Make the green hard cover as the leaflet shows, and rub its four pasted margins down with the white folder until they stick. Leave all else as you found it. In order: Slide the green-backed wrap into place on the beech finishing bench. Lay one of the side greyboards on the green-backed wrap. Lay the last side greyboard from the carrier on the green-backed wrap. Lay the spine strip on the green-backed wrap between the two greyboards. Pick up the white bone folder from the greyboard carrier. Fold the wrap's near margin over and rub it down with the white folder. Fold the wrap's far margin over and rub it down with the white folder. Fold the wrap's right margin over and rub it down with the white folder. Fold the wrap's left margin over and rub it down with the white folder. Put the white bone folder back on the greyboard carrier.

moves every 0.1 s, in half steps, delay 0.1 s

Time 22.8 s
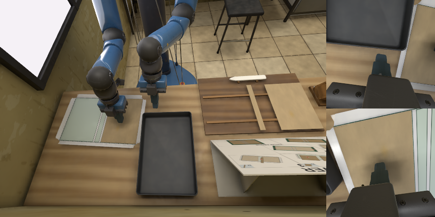C561 R443650320499598483400500508000e436615407 L481640330497594466400500508000e514605421

hold
R500500500
R496500500 L496496498498498499500
R475500503 L472484490494498500500
R450500505 L441472480491500501500
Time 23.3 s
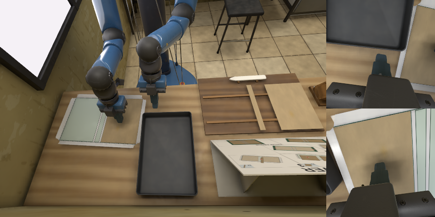C561 R441650320498598483400500507000e435615407 L479639329498593464400500507000e512604421

R435502506 L423478472488500502500
R430502506 L417492470488500502500
R430500506 L425516473488502502500
R433500505 L435534475487502501500
R435500506 L455544483488500502500
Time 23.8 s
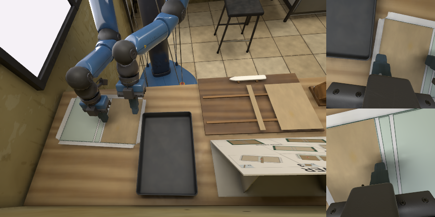C561 R422651322499598483400500507000e429615409 L458640321497589454400500508000e502596416

R437500506 L472544490491500501500
R444500505 L485540494
R455502503 L494532498497500501500
R473508502 L500522500497500501500
R491514501 L502514501
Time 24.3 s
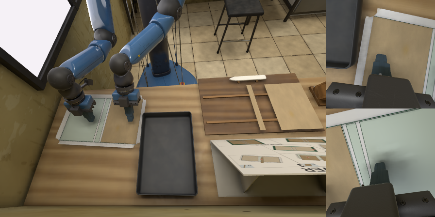C561 R409652323499598483400500507000e424615409 L454650320496587450400500508000e500594416

R499516502 L502508501
R502512501 L502506501
R502506501
hold
hold
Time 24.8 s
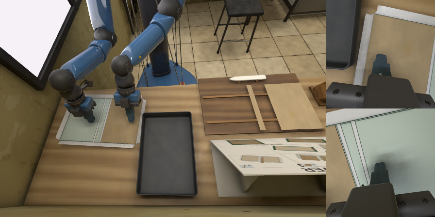C561 R409654323498598482400500507000e424615409 L454651320496587450400500508000e500594416

hold
L498502499
L498506499
L500506500
L500504500
L500504500
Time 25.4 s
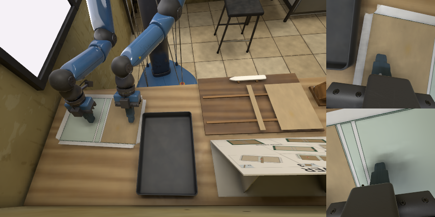C561 R409654323498598482400500507000e424616409 L454652320496587450400500508000e500594416

L498504499
hold
L496504500
hold
L496504500
hold
